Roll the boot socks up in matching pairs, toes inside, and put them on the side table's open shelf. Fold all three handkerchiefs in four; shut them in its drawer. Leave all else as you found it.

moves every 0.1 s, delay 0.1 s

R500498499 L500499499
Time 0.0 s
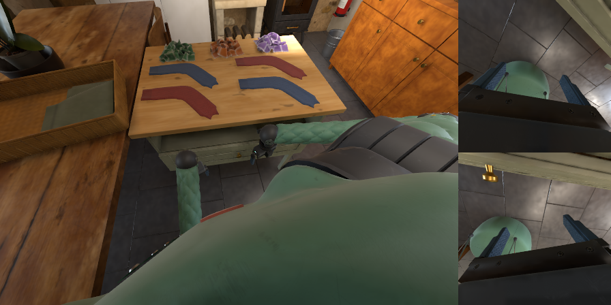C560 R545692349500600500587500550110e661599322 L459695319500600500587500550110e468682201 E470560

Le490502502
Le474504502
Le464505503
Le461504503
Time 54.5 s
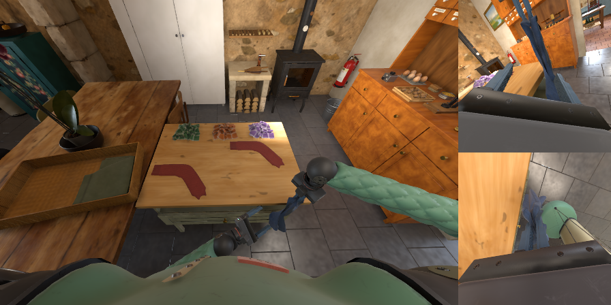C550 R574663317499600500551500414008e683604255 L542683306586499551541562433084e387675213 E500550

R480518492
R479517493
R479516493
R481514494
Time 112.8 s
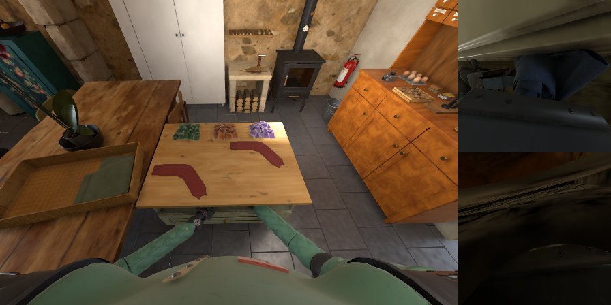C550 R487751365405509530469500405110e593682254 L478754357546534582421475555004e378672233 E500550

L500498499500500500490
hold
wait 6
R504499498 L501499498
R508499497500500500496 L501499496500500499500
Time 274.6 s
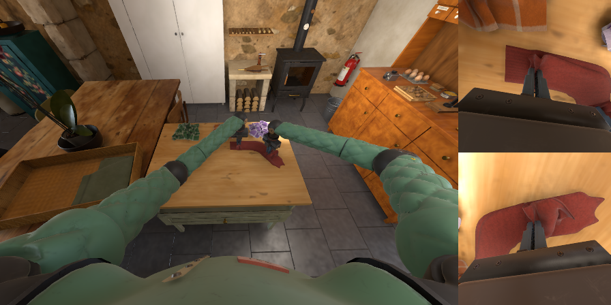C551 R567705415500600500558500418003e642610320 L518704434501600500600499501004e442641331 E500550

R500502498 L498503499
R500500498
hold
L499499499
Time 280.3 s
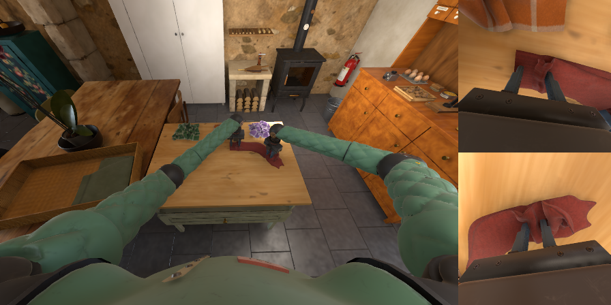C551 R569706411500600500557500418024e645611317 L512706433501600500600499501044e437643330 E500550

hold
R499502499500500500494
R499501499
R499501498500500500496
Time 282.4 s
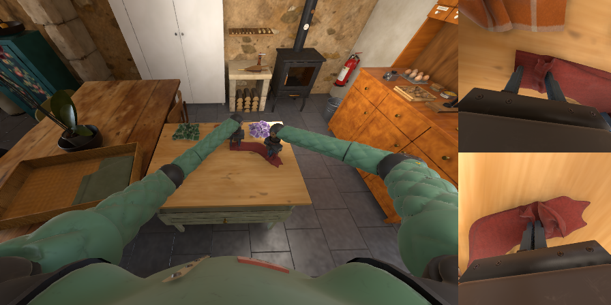C551 R569706410499600500557500418003e645611317 L512706433501600500600499500044e437643330 E500550

hold
R500500499500500500510 L499498499
R500501498500500500522 L498496499
R499498498 L498491498
R498494499500500499513 L498486497
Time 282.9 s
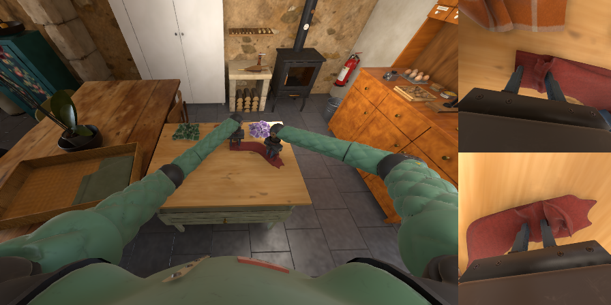C551 R569706410499600500557500418025e645611316 L512705433500600501600500501044e437643330 E500550

R496488500500499499500 L496480494
R494483501500499500507 L493475490
R492481502500498500500 L489474486
R489483503500496500500 L487476483
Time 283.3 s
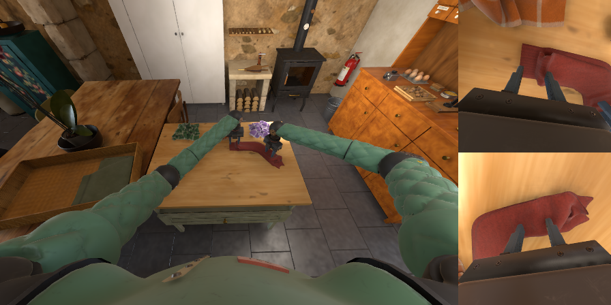C551 R567702411500600500558500419044e645610317 L510697430500600501600500501044e433644329 E500550

R486487504500494500500 L484479479
R486490505500493500500 L482483476499500500503
R484493506500491500500 L479487474
R482495507500490500500 L477489471
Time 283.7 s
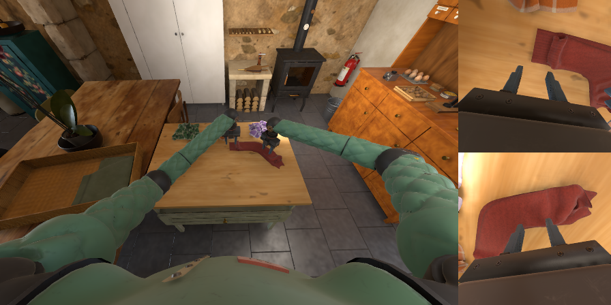C551 R561697414499600500567500426044e642608321 L502688420500600501600500501047e421648323 E500550

R481497507500490499500e480499517 L476491470
R482497507501490499500 L477491471e476505487
R482496507501489500500 L477491471
R483497507500489500500 L477491471
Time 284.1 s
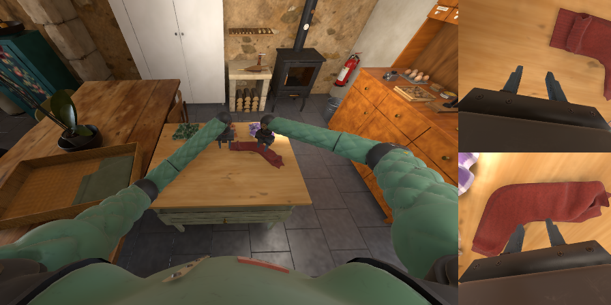C551 R554696417500600500578500437044e637607327 L492685407500600501600500501047e408652315 E500550

R482497507500490500500 L477491471
R481497507500490500500 L477491471499500500503
R481497507500490500500 L478491471
R480497508500489499500 L478491470e470496489
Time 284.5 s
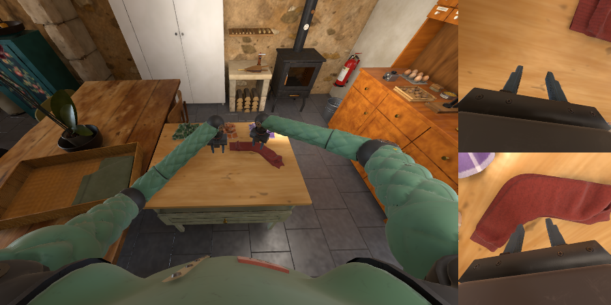C551 R546696421500600500587500450044e630608331 L483681395501600500600499500050e397655306 E500550

R479498508500489499500 L478491469500500500500e459485496
R475499508500488499500 L479492469e456479498
R474501509500487499500 L480493468e465485492
R472502509500487499500 L481494467499500500503e470488489
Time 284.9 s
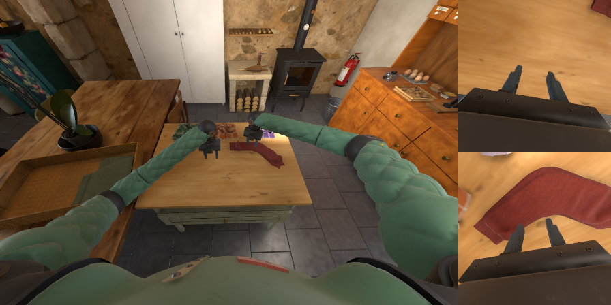C551 R536696425501600499594498467044e621608337 L474678382500600501600500500050e379649302 E500550

R471502510500487499500 L483495466e473492487
R470503510500486499500 L484494466e477496484
R471504509500487499500 L485495465e480498481
R472505508500488499500 L485495466e476491485
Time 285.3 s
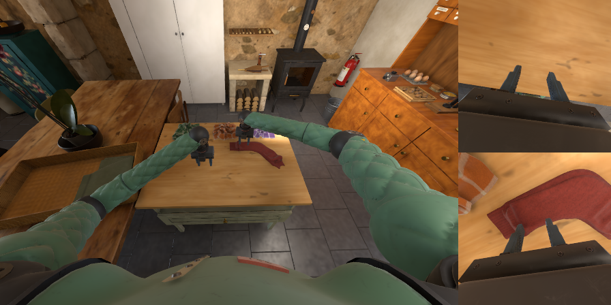C551 R524698430503600499599497486044e609608343 L467676368500600500600500500053e368646294 E500550

R475505508501489500500 L486496466e475490486
R479507507501491500500 L487496466500500500503
R487509504500494499500 L490497468
R492509501500497500500 L493498473
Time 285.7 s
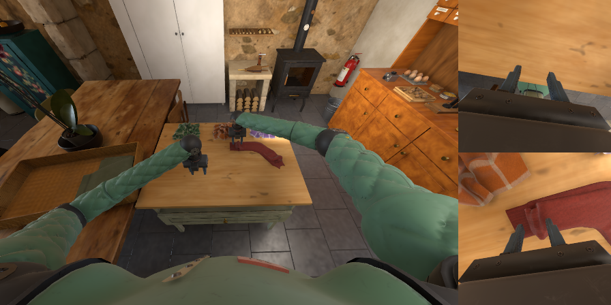C551 R515701433504600499600496500044e599609347 L462675354501600501600499500056e358643286 E500550

R497507500 L496498480
R499504499 L499499487
L500499494
hold
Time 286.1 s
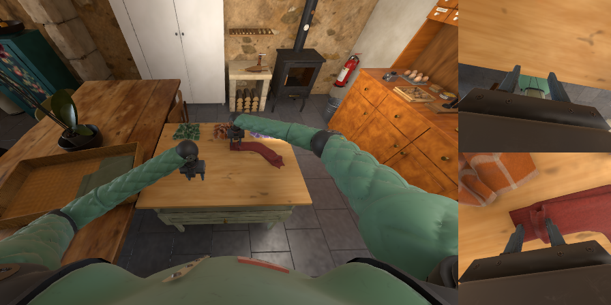C551 R514704433504600500600496501044e597611347 L460675348501600500600499500056e355643283 E500550

hold
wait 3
R503498499 L502499499
L503499499
hold
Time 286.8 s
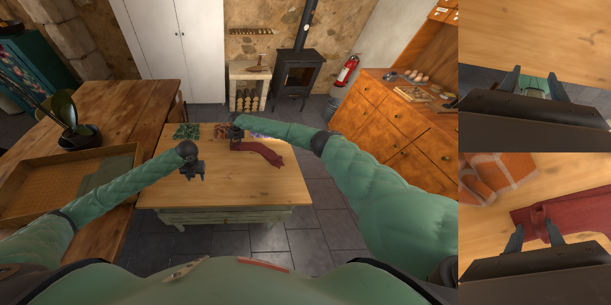C551 R514704433504600500600496501044e597611346 L460675348501600500600499500056e355643282 E500550

R501499498
hold
hold
hold
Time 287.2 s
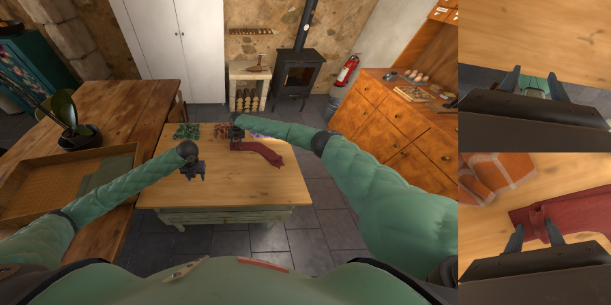C551 R514704433504600500600496501044e597611346 L461675348501600500600499500056e355643282 E500550

R501499500500500500503
R502500500
R502500499500500500506
R503500499
R502501500
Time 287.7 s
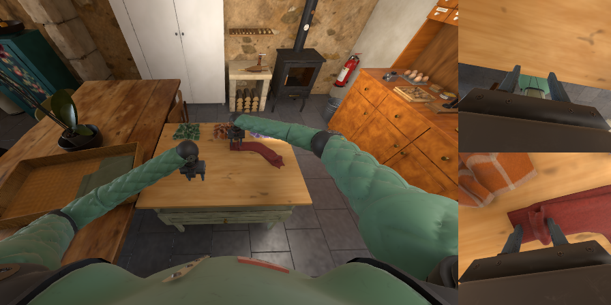C551 R515705433504600500600496501050e597611346 L461675348500600500600500500056e355643282 E500550

R502502500501500500500
R501502499
R502502499
R501502499
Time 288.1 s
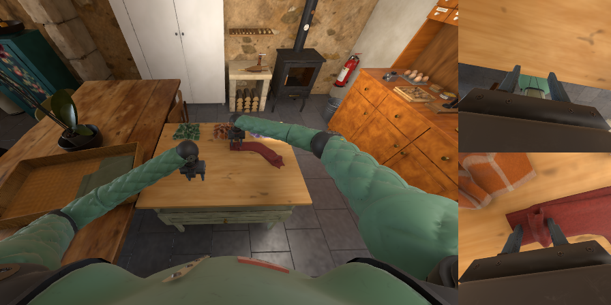C551 R515706434504600500600496501050e597612346 L461675348501600500600499500056e355643282 E500550

R501502499
R501502498
R501498499
R501498499
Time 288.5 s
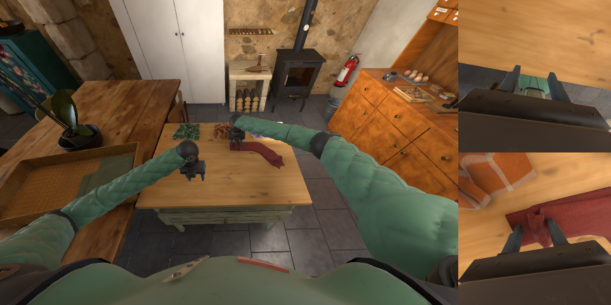C551 R515707434504600500600496501050e597612346 L461675348500600500600500500056e355643283 E500550

hold
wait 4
R501500499
R501501499500500500493
R503500499
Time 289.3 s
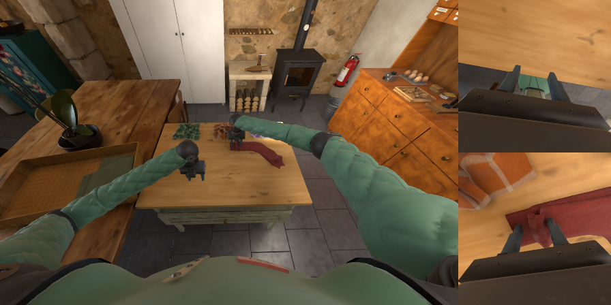C551 R515707434504600500600496501050e597612346 L461675348500600500600500500056e355643283 E500550

R505500498500500499486
R506500499
R505500499500500499492
R505500499
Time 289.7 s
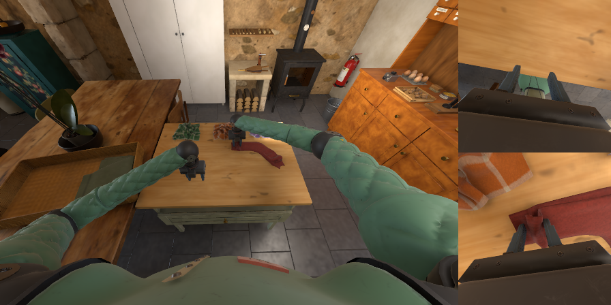C551 R517707434505600500600495501029e597612346 L461675348500600500600499500056e355643283 E500550

R505500499500500499493
R506500499
R505501499500500500490
R506501499500500500490
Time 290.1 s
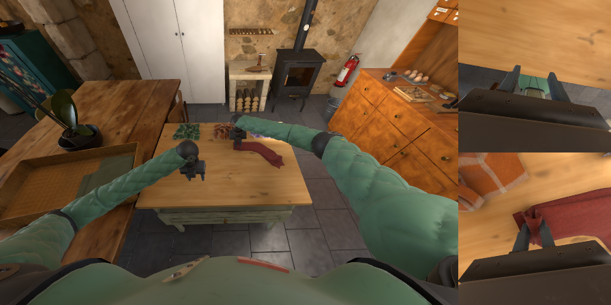C551 R518707434506600500600494501013e598612346 L461675348501600500600499500056e355643283 E500550

R506501499500500499495
R506501499
R505501499500500499495
R505501499500500499495
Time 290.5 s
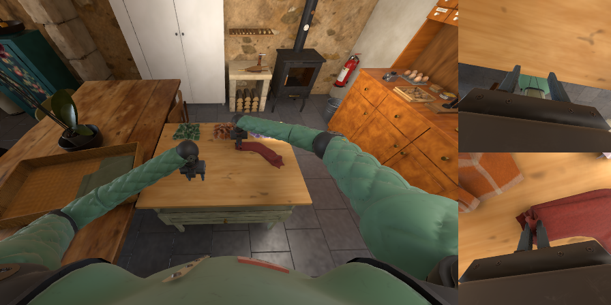C551 R520707434507600500600493501008e599612346 L461675348501600500600499500056e355643283 E500550

R505501499
hold
hold
hold
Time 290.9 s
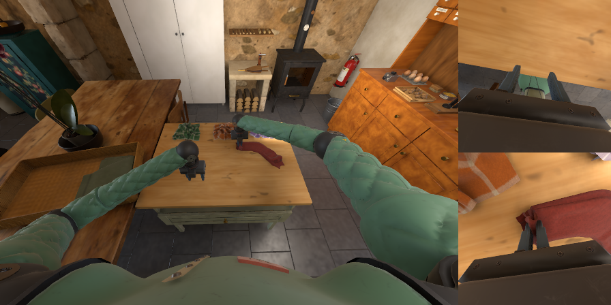C551 R521707434507600500600493501008e599611346 L461675348500600500600500500056e355643283 E500550

R502497498501500501500
R503492497501501502500
R504482496500504503500
R506473494500506504500
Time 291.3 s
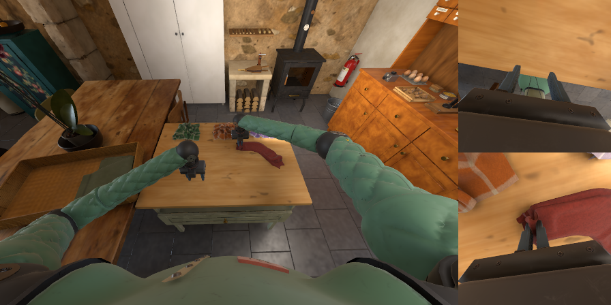C551 R522703433505600500600495498008e603611344 L461675348501600500600499500056e355643282 E500550

R509466490500508504500
R512464487500511503500e521490496
R514463485500513502500e522488496
R516464484500513501500
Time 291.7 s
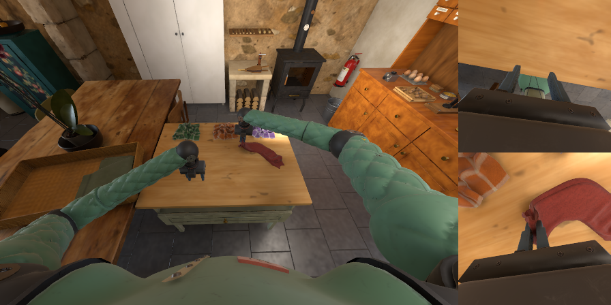C551 R526689428501600501599500483008e615606342 L460675348501600500600499500056e355643282 E500550

R517465483500514500500
R517465483499514500500
R517465483499514501500
R517466482500514501500e520490493
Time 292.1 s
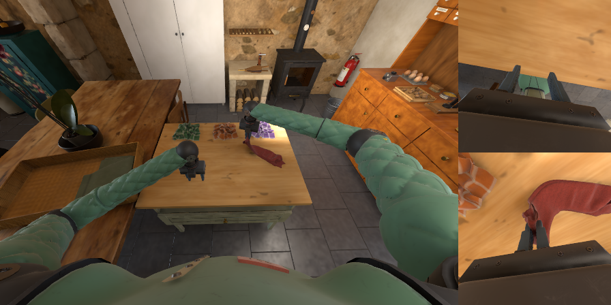C551 R532676422500600501594500466008e624603339 L460675348501600500600499500056e355643282 E500550

R517466480500514500500e520489493
R517466478499514500500e519490492
R517469476499513500500e519492490
R516471476500512500500e518492490
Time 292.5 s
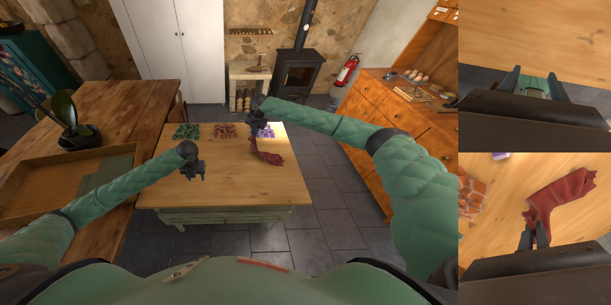C551 R540660413500600501584500446008e638596332 L460675348500600500600500500056e355643283 E500550

R516471475500512500500
R516471474499512500500
R516471474499511500500
R516471474500511500500
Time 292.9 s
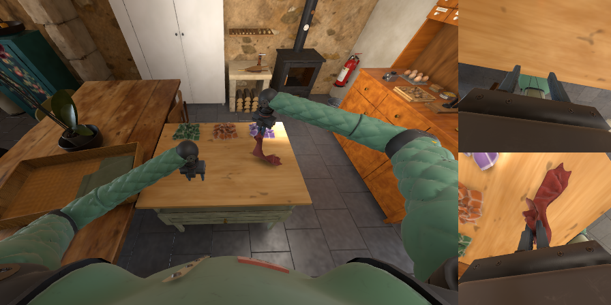C551 R546650403500600501575500434008e646593327 L460675348500600500600500500056e355643283 E500550

R516472473500511500500
R515473472499511500500
R514476471499511500500e517490487
R513479469499511500500
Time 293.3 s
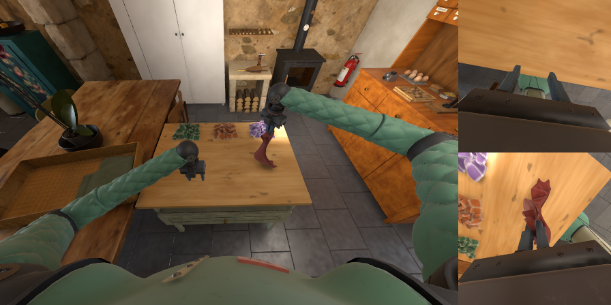C551 R553637390500600501562501421008e657588318 L460675348500600500600500500056e354643283 E500550

R512484467500509500500
R511488467500508500500
R507493477
R502497492499502500500
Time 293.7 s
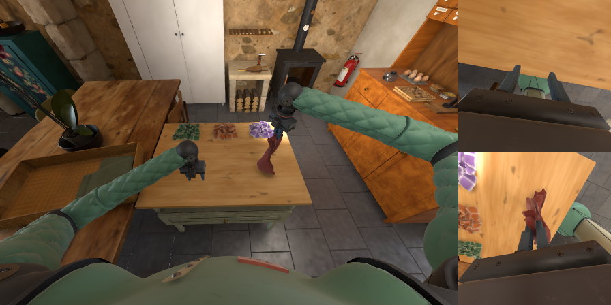C551 R558632378500600501553501415008e664586311 L460675349500600500600500500056e354643283 E500550

hold
hold
hold
R499498498
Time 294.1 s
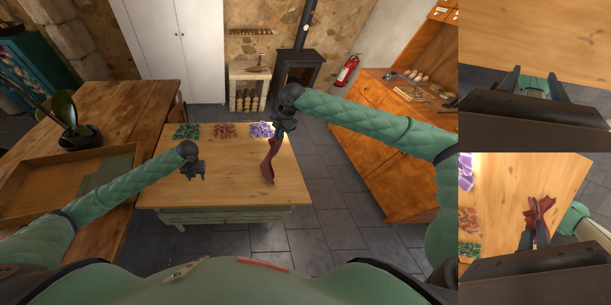C551 R558632378500600500553500415008e664586311 L460675349500600500600500500056e355643283 E500550

R499498497
R498498498
R498498499500501500500
hold
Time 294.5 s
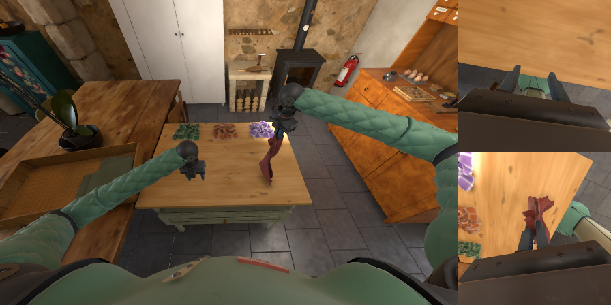C551 R557632378500600500553500415008e664586311 L460675349500600500600500500056e354643283 E500550

R499499499
hold
R500498496
R504496482500504500500
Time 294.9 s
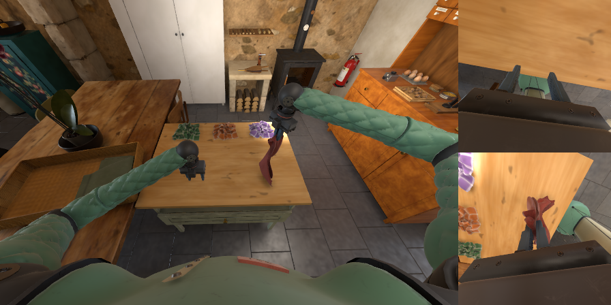C551 R557632378500600500552500415008e664586311 L460675349500600500600500500056e355643283 E500550

R508494467500507500500
R509494459500507500500e517494480
R510494459500507500500
R510495460499508500500
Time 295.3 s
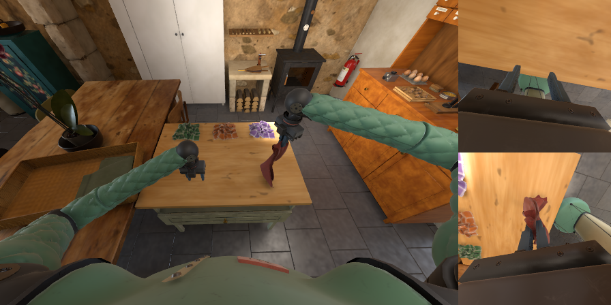C551 R561630362500600501544501410008e672583302 L460675349500600500600500500056e354643283 E500550

R508498461498507499500
R506503462497506499500
R505508462496506499500
R503512461495505498500
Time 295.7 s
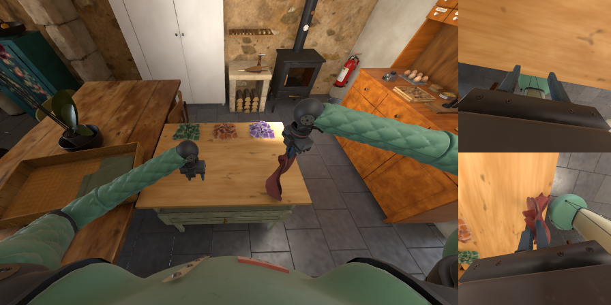C550 R564631348501600498536498407008e676583295 L460675349500600500600500500056e354643283 E500550

R502516462493504497500
R501519462492504497500
R500521464492503498500e501507494
R500522465493503498500e501507494
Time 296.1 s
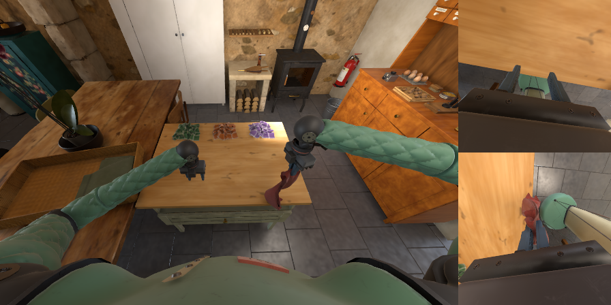C550 R565641330504599487530486406008e679585288 L460675349500600500600500500056e354643284 E500550

R499522465494503498500e499509495
R498524466495502498500
R497526470496502498500
R496529473497501499500
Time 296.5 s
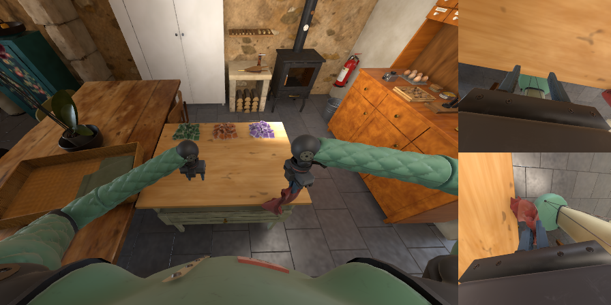C550 R565652316506598479526478406008e679590285 L460675349500600500600500500056e354643284 E500550

R496530475498501500500
R495532476
R495532478
R495529481
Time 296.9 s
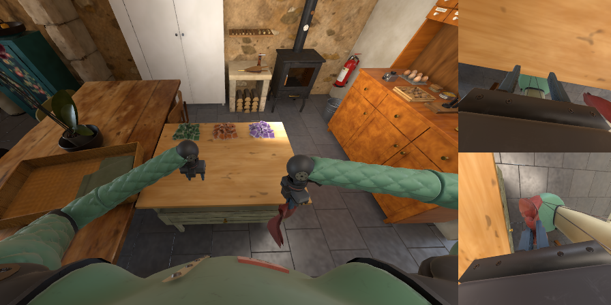C550 R563664308506597477526476406008e679595282 L460675349500600500600500500056e354643284 E500550

R496525483
R497517488
R497509492
R498503496
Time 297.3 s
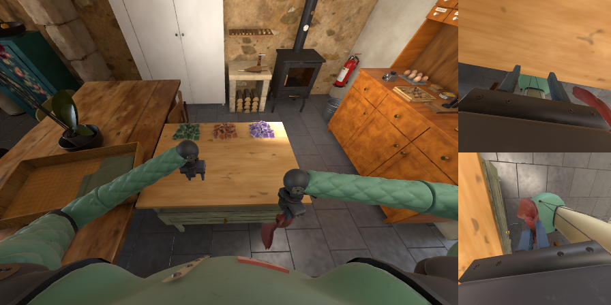C550 R562674302506597477526476406008e678600279 L460675349500600500600500500056e354643284 E500550

R499500498
R499499499500500499500
hold
hold
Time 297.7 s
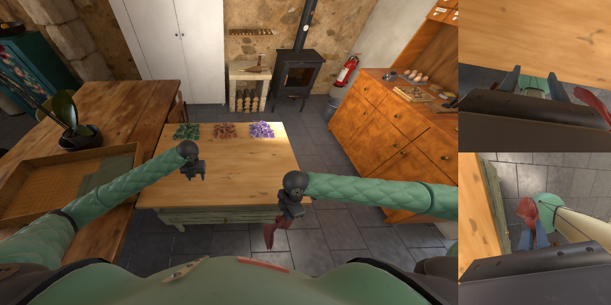C550 R562675301507597477526476406008e677601279 L460675349500600500600500500056e354643284 E500550

hold
hold
hold
R500499500
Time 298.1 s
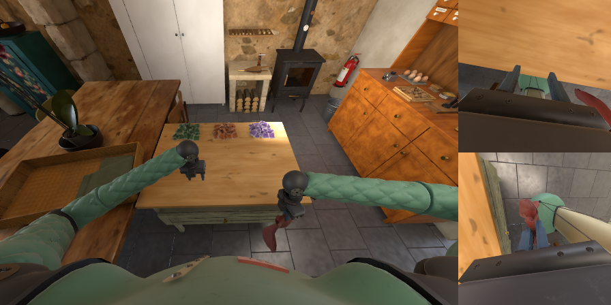C550 R562675301507597477526476406008e677601279 L460675349500600500600500500056e354643284 E500550

hold
hold
R499499499
hold
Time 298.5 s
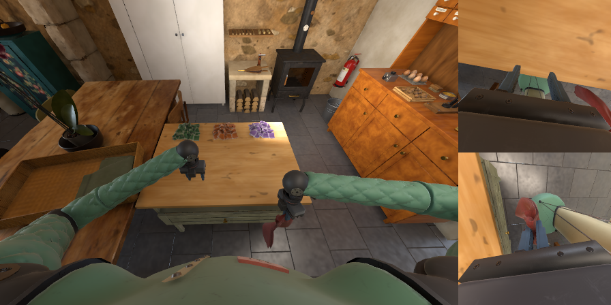C550 R562675302507597477526476406008e677601279 L460675349500600500600500500056e354643284 E500550

hold
hold
hold
hold
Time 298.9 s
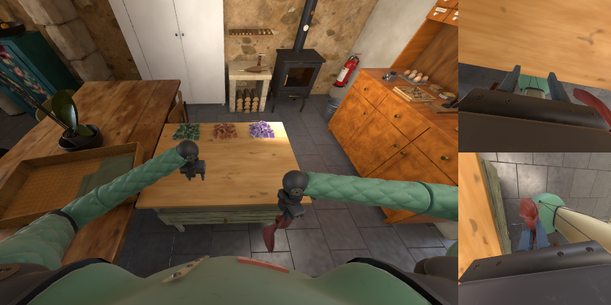C550 R562675302507597477526476406008e677601279 L460675349500600500600500500056e354643284 E500550

hold
hold
hold
hold
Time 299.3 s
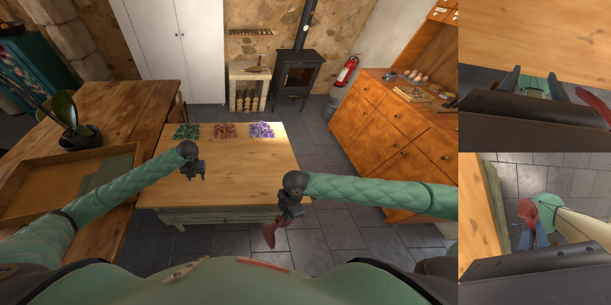C550 R562675302507597477526476406008e677601279 L460675349500600500600500500056e354643284 E500550

hold
hold
hold
hold
